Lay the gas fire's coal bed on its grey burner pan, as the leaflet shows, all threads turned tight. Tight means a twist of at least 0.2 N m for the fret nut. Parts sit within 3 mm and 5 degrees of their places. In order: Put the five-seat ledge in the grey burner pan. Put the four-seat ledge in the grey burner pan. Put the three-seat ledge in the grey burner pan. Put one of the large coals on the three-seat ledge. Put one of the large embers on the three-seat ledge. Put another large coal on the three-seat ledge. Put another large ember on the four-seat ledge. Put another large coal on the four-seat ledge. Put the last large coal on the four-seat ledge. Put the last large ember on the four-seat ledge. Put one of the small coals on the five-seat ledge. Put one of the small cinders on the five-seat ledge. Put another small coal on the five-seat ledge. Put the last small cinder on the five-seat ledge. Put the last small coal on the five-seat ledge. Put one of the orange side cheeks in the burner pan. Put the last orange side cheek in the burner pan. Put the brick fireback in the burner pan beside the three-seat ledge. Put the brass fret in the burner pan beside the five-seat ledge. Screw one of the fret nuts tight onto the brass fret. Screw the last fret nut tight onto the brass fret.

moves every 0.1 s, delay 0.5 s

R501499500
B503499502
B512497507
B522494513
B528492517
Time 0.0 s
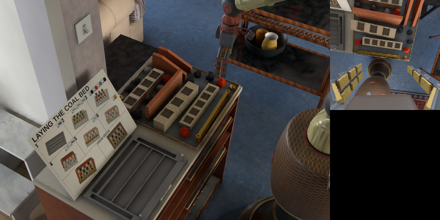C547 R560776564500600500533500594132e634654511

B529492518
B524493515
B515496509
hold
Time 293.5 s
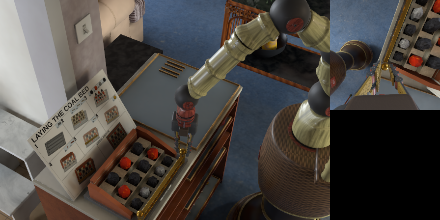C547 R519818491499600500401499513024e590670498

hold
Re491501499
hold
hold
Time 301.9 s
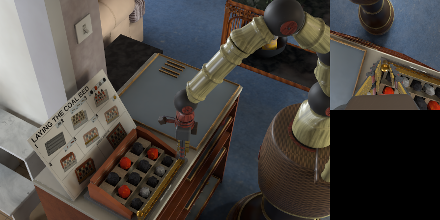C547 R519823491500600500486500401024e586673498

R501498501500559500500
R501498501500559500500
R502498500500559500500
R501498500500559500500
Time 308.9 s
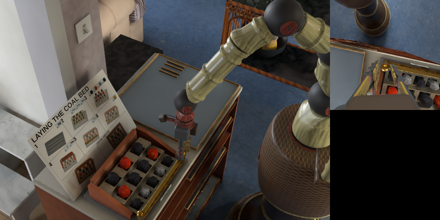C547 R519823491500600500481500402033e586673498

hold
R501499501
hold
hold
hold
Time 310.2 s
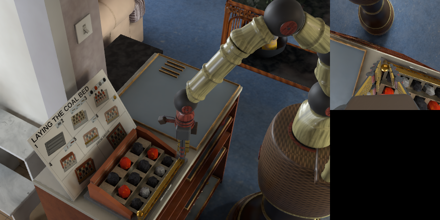C547 R519823491500600500486500401024e586673498

R501498500500559501500
R501498500500559501500
R501498500500559501500
R501498500499559501500
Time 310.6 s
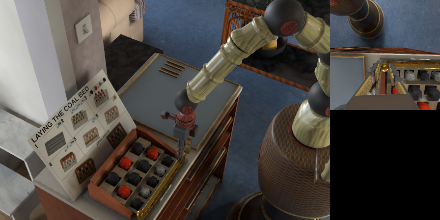C547 R519823491500600500447500415024e586673498

R501498500499559501500
R501498500500559501500
R501498500500559501500
R501498500500559501500
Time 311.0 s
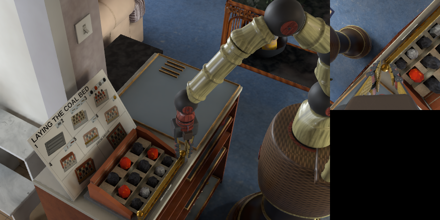C547 R519823491500600501402500482024e586673498

R501498500500559501500
R501498500500559501500
R501498500500559501500
R501498500501559501500
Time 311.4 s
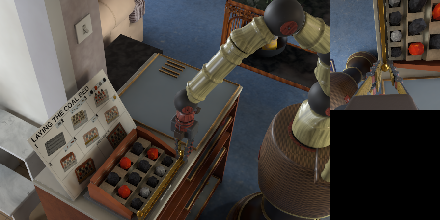C547 R519823491500600500421500561024e586673498

R501498500501559501500
R501498501501559501500
R501498501500559500500
R501498501500559500500
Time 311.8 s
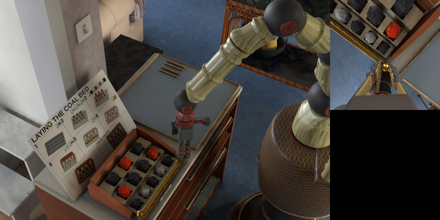C547 R519823491500600500492500600024e586673498

R501497501500558500500
R501497501501558500500
R501497501501559500500
R501497501500559500500
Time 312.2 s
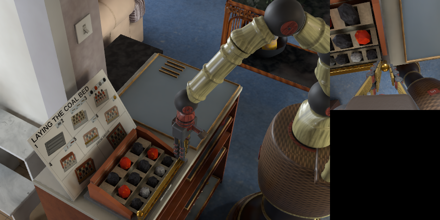C547 R519823491500600500568500573024e587673498

R501497501500559500500
R501497501500559500500
R501497501500559500500
R501497501500547500500
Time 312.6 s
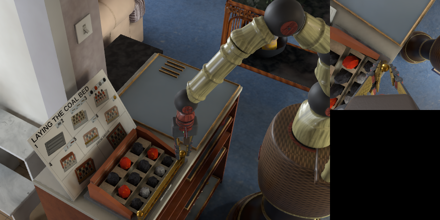C547 R519823491500600500600500499024e587673498

R501497501500524500500
R501497501500507500500
hold
hold
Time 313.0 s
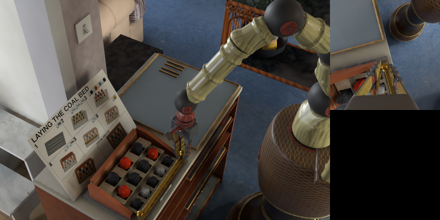C547 R519823491500600500566500425024e586673498

R501497501500500500510
R501497501500500500509
hold
hold
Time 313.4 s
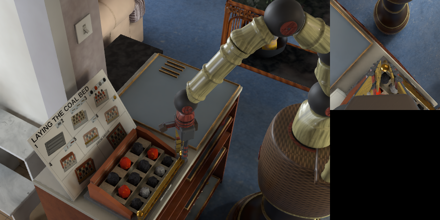C547 R519823491500600500530500404024e586673498

hold
hold
R502499500500487500500
R502499500500465500500
R501499500500448500500
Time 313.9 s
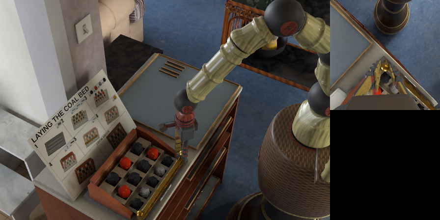C547 R519823491500600500529500404030e587673498

R501498500500442500500
R501498501500441500500
R502498501500441500500
R501498501500441500500
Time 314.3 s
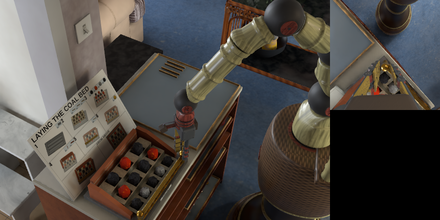C547 R519823491500600500541500409033e587673498

R501498501500441500500
R501498501500441500500
R502499501500441500500
R501499500500441500500
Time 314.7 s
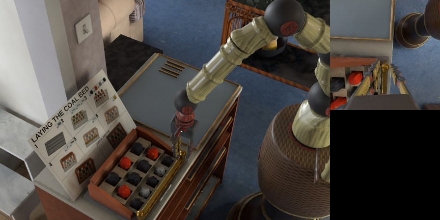C547 R519823491500600500594500467033e587673498

R501498500500441499500
R501498500500441499500
R501498501500442500500
R501499501500442500500
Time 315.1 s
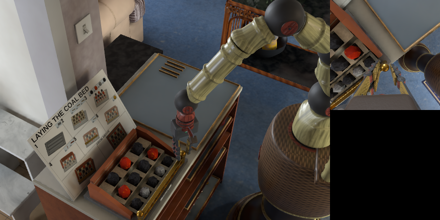C547 R519823491499600500588500548033e587673498

R501498501500441500500
R501498501500441500500
R501498501500441500500
R501499500500441500500
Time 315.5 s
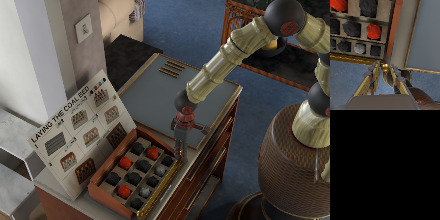C547 R519823491500600500523500597033e587673498

R501499500500441500500
R501498500500441500500
R501498501500441500500
R502498501500441500500
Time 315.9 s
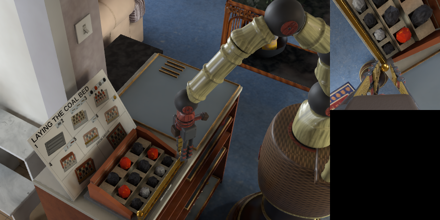C547 R519823491499600500443499583033e587673498

R502498501500441500500
R501498500500441500500
R501498500500441500500
R501499500500441500500
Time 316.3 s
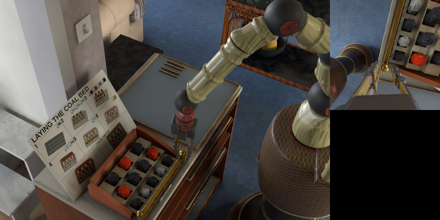C547 R519823491499600500401499513033e587673498

R501499501500442500500
R501498501500454500500
R502498501500476500500
R502498501500493500500
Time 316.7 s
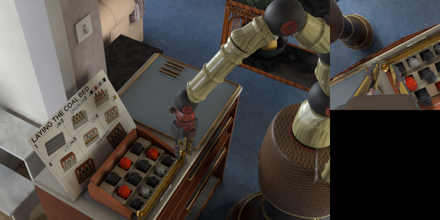C547 R519823491500600500424500435033e587673498

hold
hold
R501499500500500500467
hold
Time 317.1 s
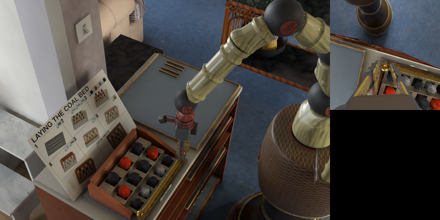C547 R519823491500600500485500401033e586673498

hold
R501498501
hold
hold
hold
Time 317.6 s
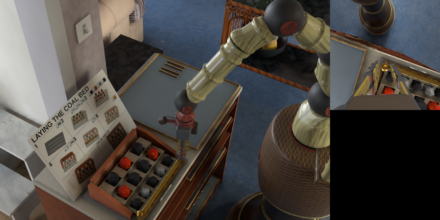C547 R519823491500600500487500401033e586673498

hold
R501498501500513500500
R501498501500535500500
R501498501500552501500
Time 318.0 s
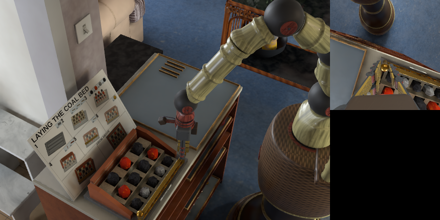C547 R519823491500600500487500401024e586673498

R501498501500558501500
R501498501500559500500
R501498501500559500500
R502498501500559500500
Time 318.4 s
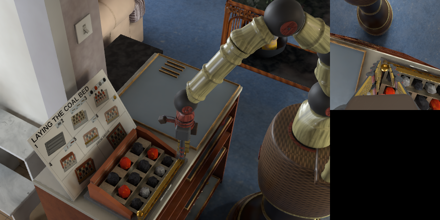C547 R519823491500600500475500403024e586673498

R502498500500558500500
R502498500500558500500
R501498500500559500500
R501498500500559500500
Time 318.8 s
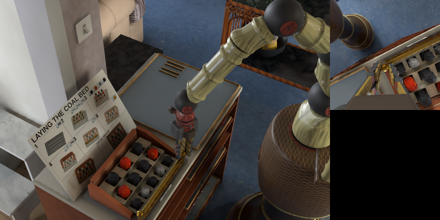C547 R519823491500600500412500452024e586673498

R501497500500559500500
R501497500500559501500
R501497500500559501500
R501497500500559501500
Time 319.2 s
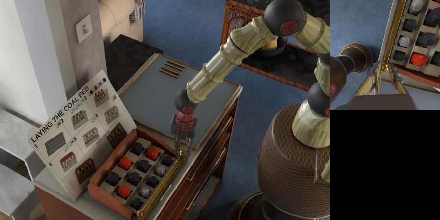C547 R519823491500600500405500532024e586673498

R501497500500559500500
R501497500500559500500
R500497500500559501500
R500497500500559501500
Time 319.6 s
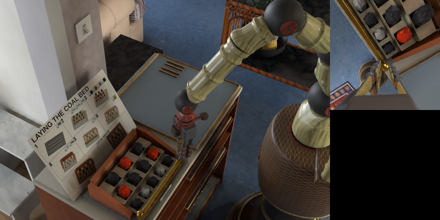C547 R519823491500600500460499592024e587673498

R500497500500558501500
R500497500500558501500
R500497500500559501500
R500497501500559501500
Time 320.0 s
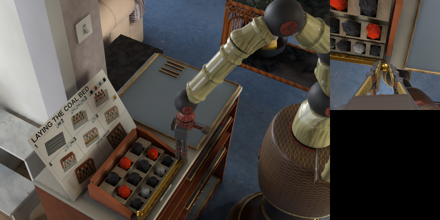C547 R519823491500600501541499591024e586673498

R500497501500559501500
R500497501500559501500
R500497501500559501500
R501497501501559501500
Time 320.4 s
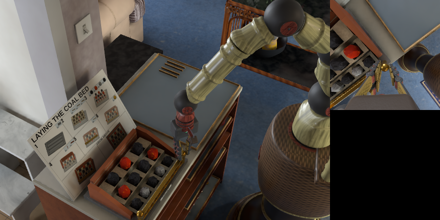C547 R519823491500600501595499531024e586673498

R501497501501559501500
R501497501501546501500
R501497501501524501500
hold
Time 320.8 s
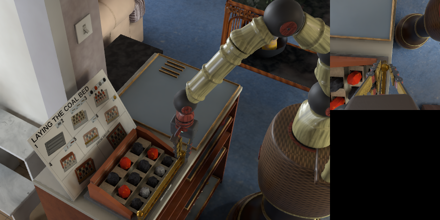C547 R519823491501600500587499450024e586673498

hold
hold
hold
R501497501501500501510
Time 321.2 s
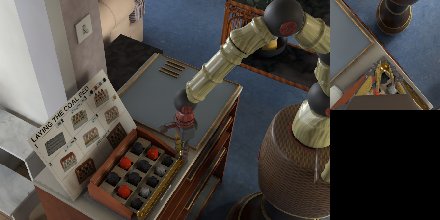C547 R519823491500600499533499406024e586673498

R501497501501500501509
hold
hold
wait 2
R502499500500496500500
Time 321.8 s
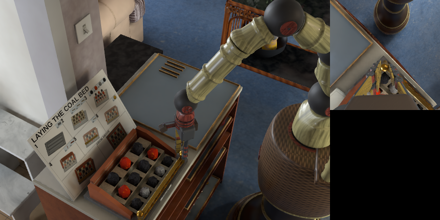C547 R519823491500600499531500405024e586673498

R501499500500477500500
R501499501500456500500
R501498501500444500500
R502498501500442500500
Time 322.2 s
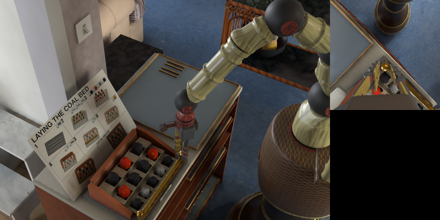C547 R519823491499600500531500405033e587673498

R502498501500441500500
R502499501500441500500
R501498500500441500500
R501498500500442500500
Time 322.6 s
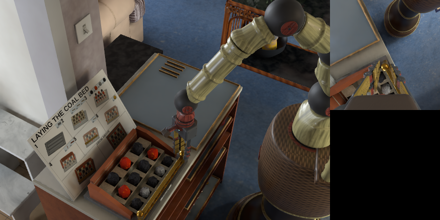C547 R519823491499600500566500425033e587673498

R501498501500442500500
R501499501500441500500
R501499501500441500500
R501498500500441500500
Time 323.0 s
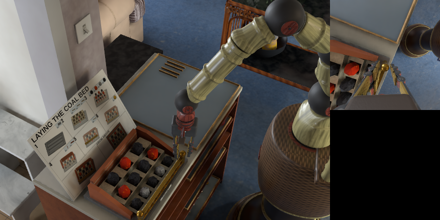C547 R519823491499600500600501499033e587673498

R501498501501442500500
R501498501501442500500
R501498500500441500500
R501498500500441500500
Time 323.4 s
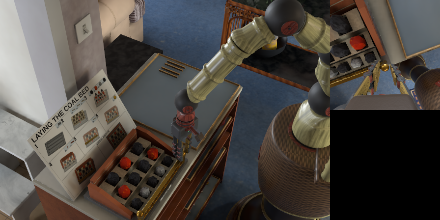C547 R519823491499600500568501573033e587673498

R501498501500441500500
R502499501500441500500
R501499501500441500500
R501499500500442500500
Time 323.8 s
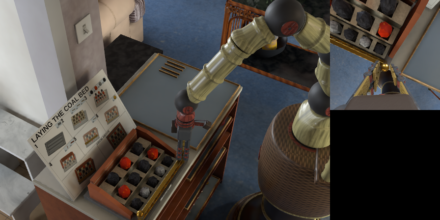C547 R519823491499600500492499600033e587673498

R501498500500442500500
R501498501500441500500
R501498501500441500500
R501498501500441500500
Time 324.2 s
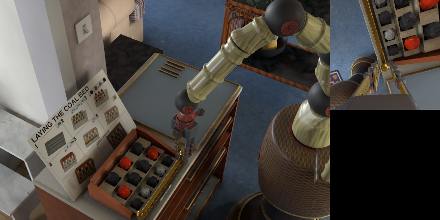C547 R519823491499600500421499561033e587673498

R502498500500442500500
R502498500500442500500
R502498500500441500500
R501498501500445500500
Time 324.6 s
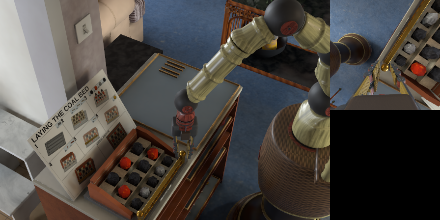C547 R519823491500600500402499482033e587673498

R501499501500464500500
hold
hold
hold
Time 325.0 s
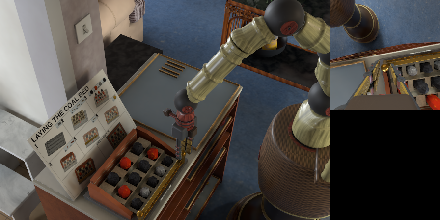C547 R519823491500600500447500416033e587673498

R501498501500500500467
hold
hold
hold
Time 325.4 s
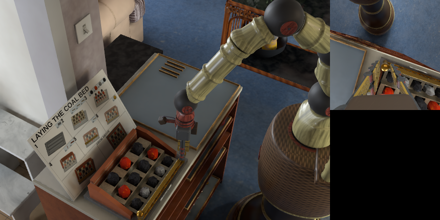C547 R519823491500600500486500401033e586673498

hold
hold
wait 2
R502498500500513501500
R502498500500535501500
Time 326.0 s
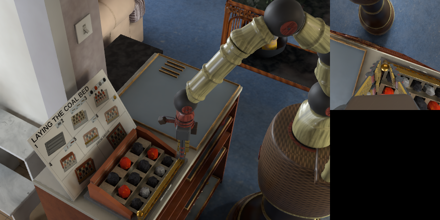C547 R519823491500600500486500401025e586673498

R501498500500552500500
R501498500499558500500
R501498500499559501500
R501498500500559501500
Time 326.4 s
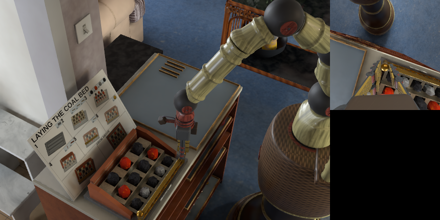C547 R519823491500600500486500401024e586673498

R501498500500559501500
R501498500500559501500
R501498500499559501500
R501498500499558501500
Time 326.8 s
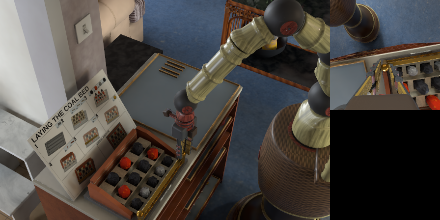C547 R519823491500600500431500428024e586673498

R501498500500558501500
R501498500500559501500
R501498500500559501500
R500498500500559501500
